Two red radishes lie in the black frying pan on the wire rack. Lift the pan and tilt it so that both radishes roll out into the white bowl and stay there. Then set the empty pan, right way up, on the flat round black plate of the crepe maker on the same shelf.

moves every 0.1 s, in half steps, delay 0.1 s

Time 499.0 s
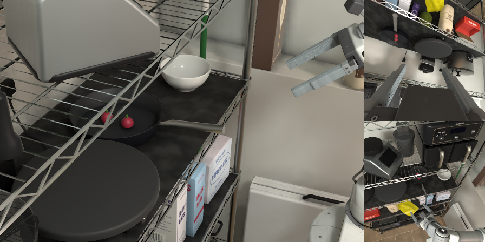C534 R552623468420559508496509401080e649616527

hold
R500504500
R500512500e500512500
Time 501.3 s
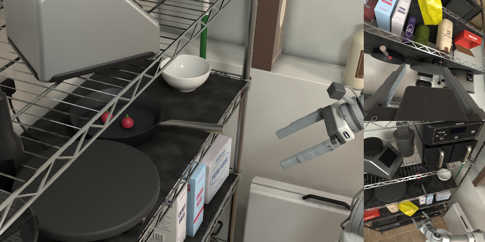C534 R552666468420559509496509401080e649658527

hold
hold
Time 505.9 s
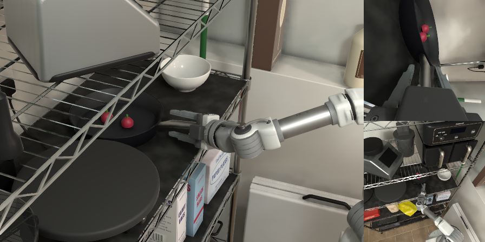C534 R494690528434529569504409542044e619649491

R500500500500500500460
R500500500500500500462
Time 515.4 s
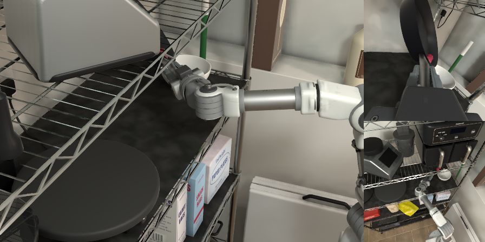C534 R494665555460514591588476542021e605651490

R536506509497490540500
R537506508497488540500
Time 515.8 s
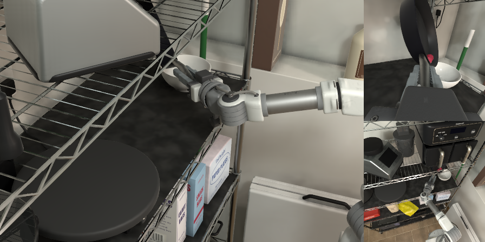C534 R501668557450508586586501551021e617649493

R540494510493486540500
R539492512494488538500
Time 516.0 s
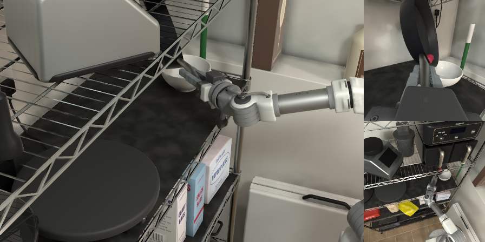C534 R505668558444505583583514555021e624649494

R536492512494486538500
R530494513495488534500
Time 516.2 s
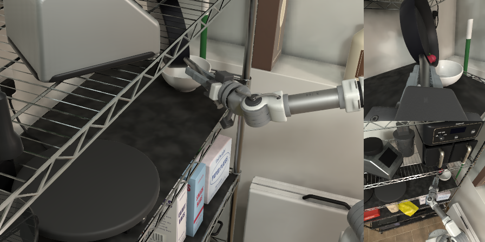C534 R509668559440502580578526558021e630649495

R526496509495490529500
R520494507496492525500
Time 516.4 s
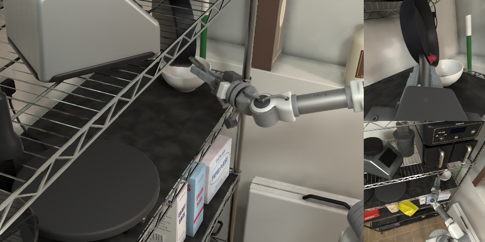C534 R511668560437500578573533559021e632650496

R517494508497494520500
R514492505499494517500
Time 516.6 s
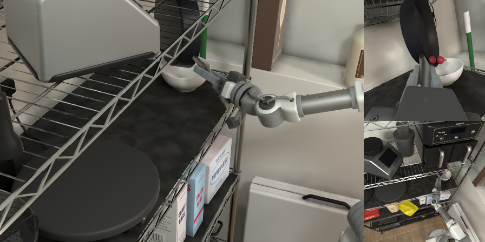C534 R512668561435498576569540560021e635650496

R510494503502496514500
hold
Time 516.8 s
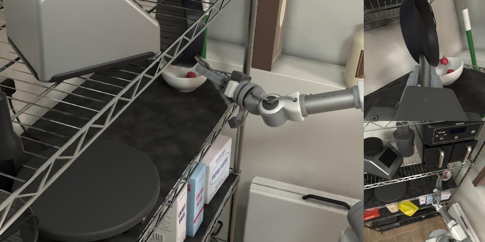C534 R514668562433496575566545561021e637650497

R503494500507500508500
hold
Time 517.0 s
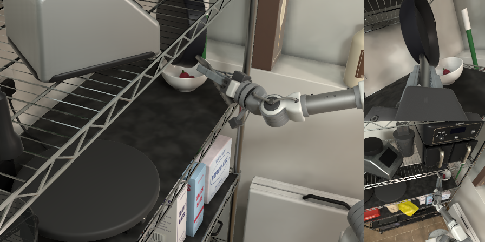C534 R514668562433496574565546561021e637650497

R503492500510500507500
hold
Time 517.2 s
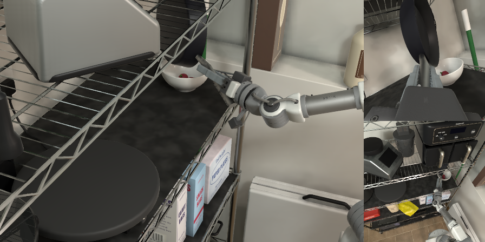C534 R514668562433495574565546561021e637650497

hold
hold
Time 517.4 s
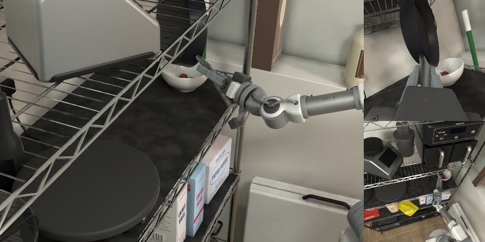C534 R514669562433494574564546561021e637650497

R500492500508502506500
hold
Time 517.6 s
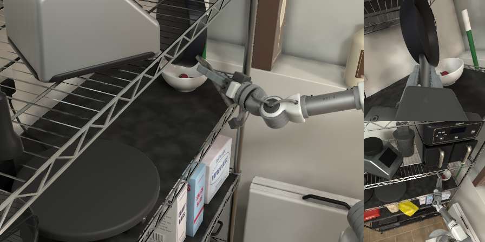C534 R514668562434494574565546561021e637650497

hold
hold
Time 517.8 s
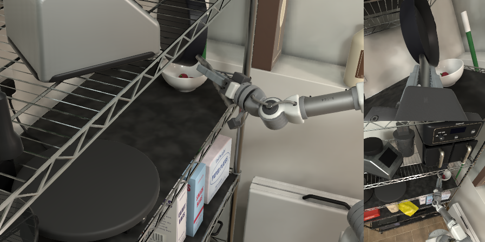C534 R514668562434493575565546561021e637650497

hold
hold
R500490490508500499500
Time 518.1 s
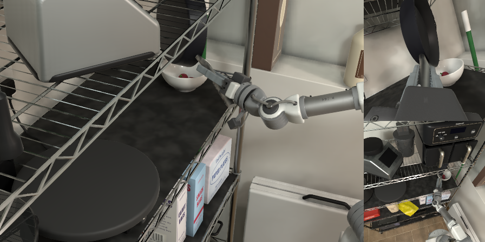C534 R514668562434493575565546561021e637650497

R499488482512500494500
R497486470515500487500
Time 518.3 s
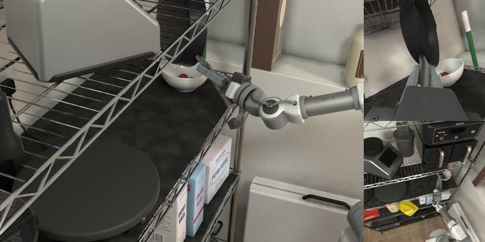C534 R514668561434495575566544562021e637650497

R497486465519500482500
R492488454521500476500
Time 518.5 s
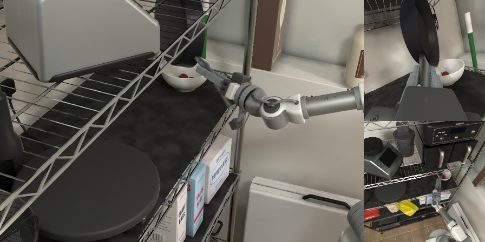C534 R513668558433497574568537563021e638651496

R490486447525500474500
R488488443525502471500
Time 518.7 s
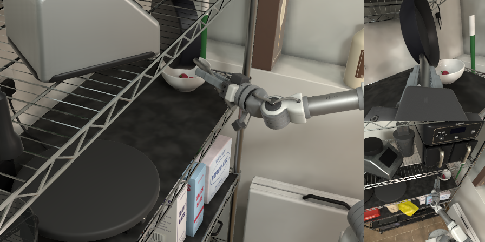C534 R513667555433499574571529565021e639651496

R488486443525500471500
R486482442525498471500
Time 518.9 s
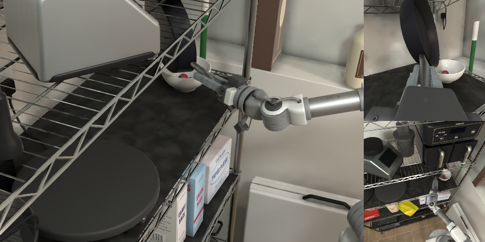C534 R511667547433504574574513566021e638650496

R486476439525498471500
R484474438525498471500
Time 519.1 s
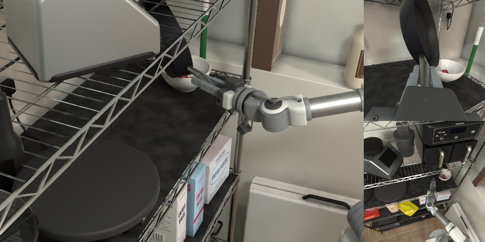C534 R509666541433508574574499567021e637650495

R483474437526496472500
R483474437528494473500
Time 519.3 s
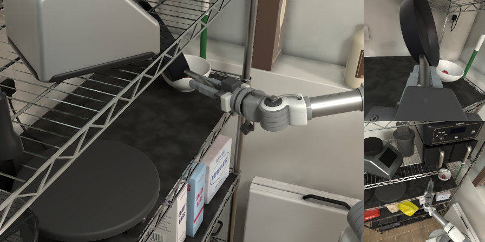C534 R508664535434513574572486568021e635650495

R484476438527494475500
R482478434525492474500
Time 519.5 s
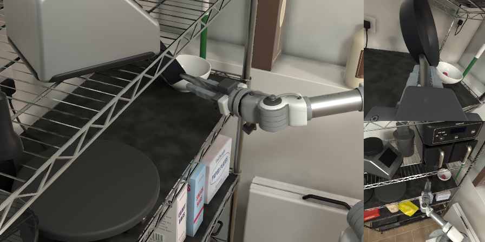C534 R507663530434515573569475568021e634650494

R481480433527490475500
R482482434527490478500
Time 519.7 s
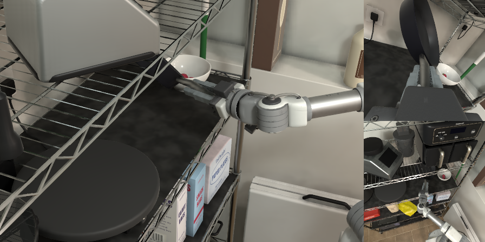C534 R505661524433518572563462568021e631650494

R482486431527490478500
R482488428526488479500
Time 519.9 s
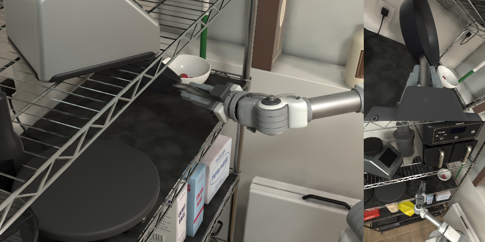C534 R503660517433520571556451567021e629649493

R480490430526486479500
R482492428527482481500
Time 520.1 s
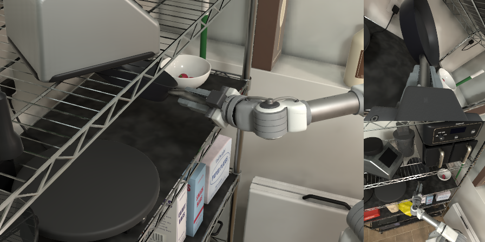C534 R501660508432523569545438564021e624649491

R481496425527482481500
R481496423528480483500
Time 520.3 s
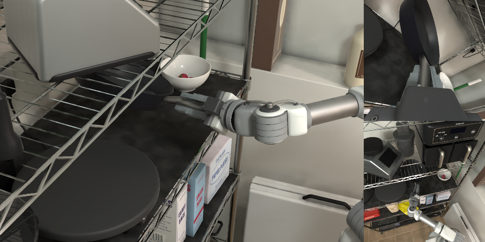C534 R499660501430525567533429562021e622649490

R482498421527480485500
R482502418527478488500
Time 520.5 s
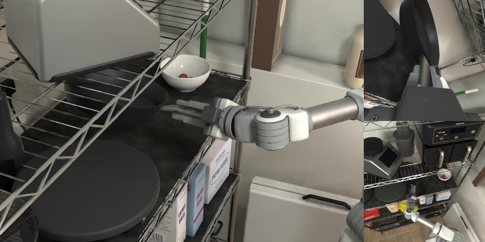C534 R497660493427526564522421557021e619649489

R481502415526476489500
R481504413526474492500
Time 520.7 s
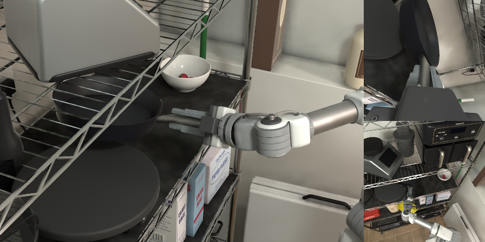C534 R495661487425526561514417554021e618649488

R482502411523474493500
R483500417520476497500
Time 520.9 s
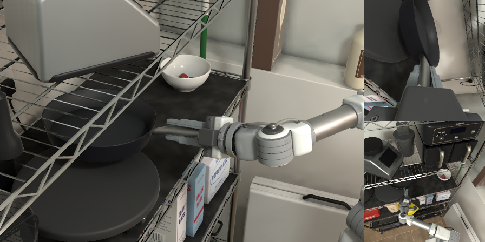C534 R493662478421527556504412547021e616650487

R486500426516478499500
R490498444510482503500
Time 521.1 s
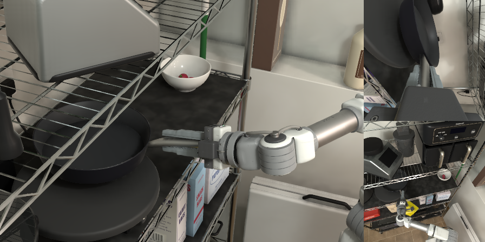C534 R491663467417527549494409540021e614650485

R493494460505486506500
R496492479
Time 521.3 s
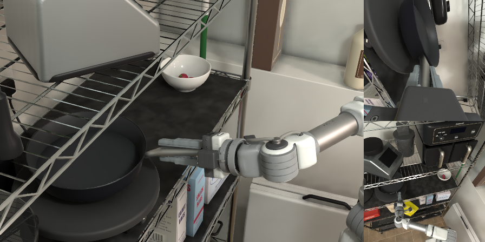C534 R490663462414527544489408537021e613650485

hold
R500494500501502508500
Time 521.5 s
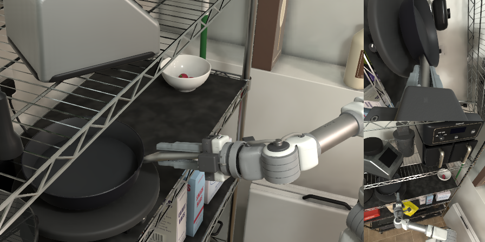C534 R489663460413527542489408536021e613650484

R500494500500500510500
R500494500497500510500
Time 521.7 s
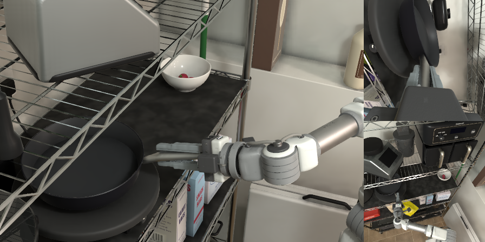C534 R489663460414527543489407536021e613650484

R502492501
hold
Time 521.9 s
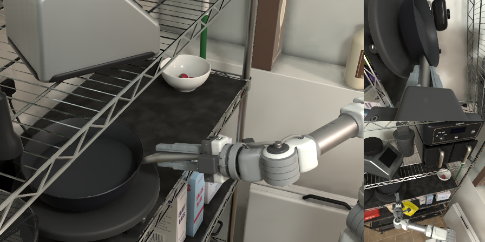C534 R489664460413527542490408538021e613650484

R503500502496500509500
R504514501490500510500
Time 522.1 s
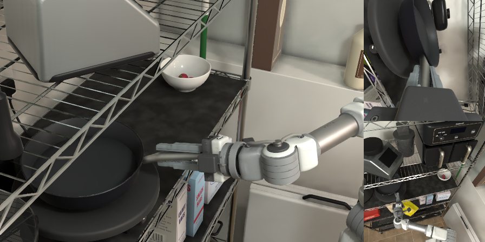C534 R489663460413527542490408538021e613650485

R506522502487502508500
R504524501491502506500
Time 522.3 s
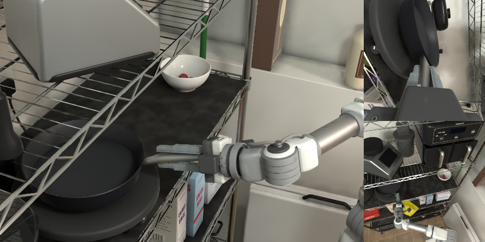C534 R490666460413528541491410542021e614650485

R503520500
R500512497501498508500
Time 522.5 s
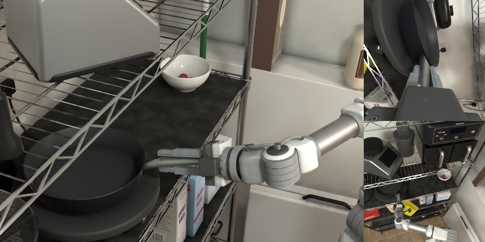C534 R490669460414530541490411545021e614650485

R498502499
hold
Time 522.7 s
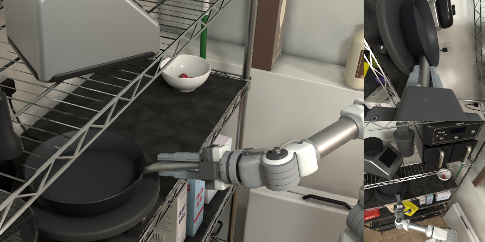C534 R490670460413529540491411544021e614650485

hold
R500500500500500497523
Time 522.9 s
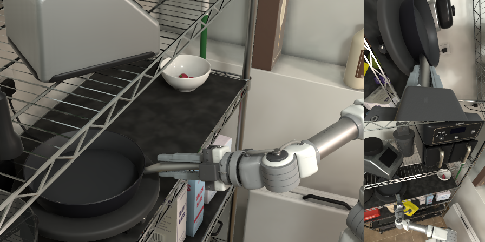C534 R490670460413529540490411544021e614650485

hold
hold
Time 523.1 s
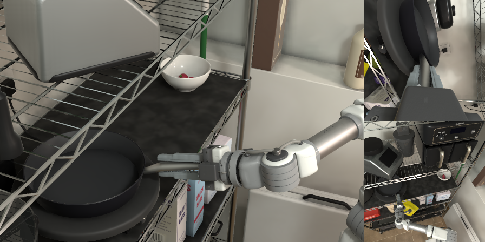C534 R490670460414531540489411544031e614650485

R498504499
hold
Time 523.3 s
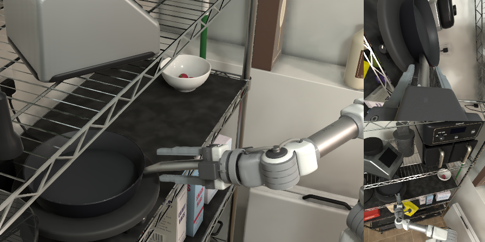C534 R490670460414531540489411544044e614650485

hold
R499498494
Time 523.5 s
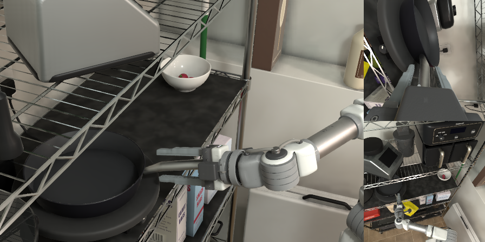C534 R490670460414530540489411544044e614650485

R499492484
R497486470
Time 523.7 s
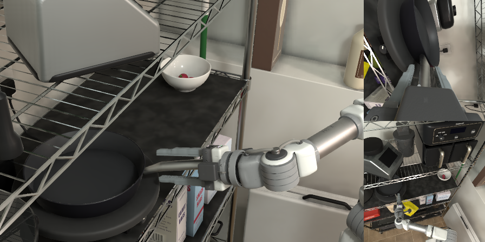C534 R490670459414530540489411544044e613650484

R495478454
R498468440500500500536
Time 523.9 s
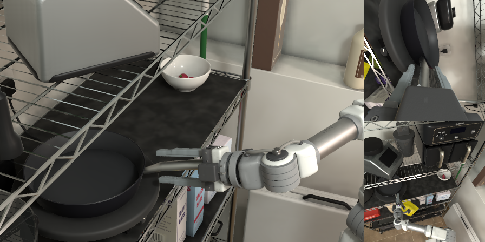C534 R489668456414530540489411544044e611651483

R503458430
R515450431
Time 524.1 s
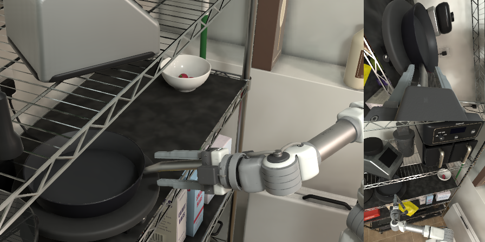C534 R489665450414530540489411544052e607651480

R528446433
R534450448
